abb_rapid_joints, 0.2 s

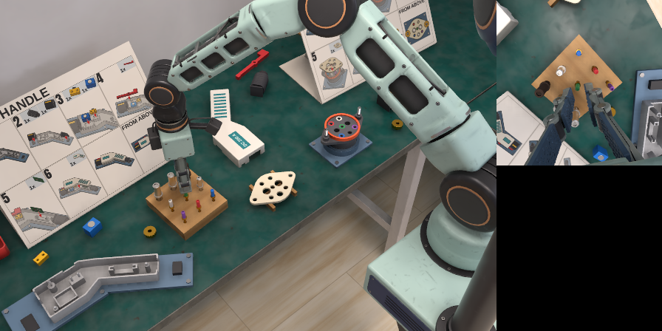R joints -6 53 31 83 -32 52 -20, 550 249 104, 0 0 -100, -92 40 0, 20. Torso joints 380. Base. Camera -213 609 1116, 53 -37 -76, -62 -79 -4
MoveAbsJ [-5.8,53.3,31.0,83.5,-31.7,51.8,-20.3], vmax, fine, tool0;
g_MoveTo 20.5;
Set_torso [380.1];
Set_base [0.0,0.0,0.0];

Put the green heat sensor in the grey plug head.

MoveAbsJ [-6.4,55.7,29.9,82.8,-32.5,50.1,-20.0], vmax, fine, tool0;
Set_base [-0.2,0.0,0.0];
